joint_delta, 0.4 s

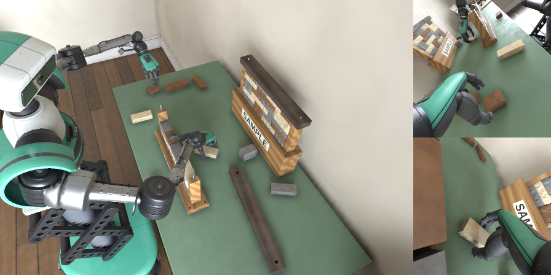R joints 78 28 -98 82 53 -39 20, 576 -32 824, 14 -14 -98, 68 73 0, 50, tips 15 12 125, 24 78 126, 6 77 125, -10 40 66, -21 39 59. L joints 47 62 -38 55 106 -86 -94, 474 481 877, 0 0 -100, -27 96 0, 64, tips 15 -7 124, 23 -86 125, 6 -86 125, -10 -40 66, -21 -39 60. Torso joints 288. Base. Camera 277 -719 1837, 25 58 -78, 92 -40 0

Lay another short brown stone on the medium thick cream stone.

R497500500498497503500489t500507500i500494500m500500500r500500499l500500500 Lt500500500i500500500r500500499l500500500 B500500500
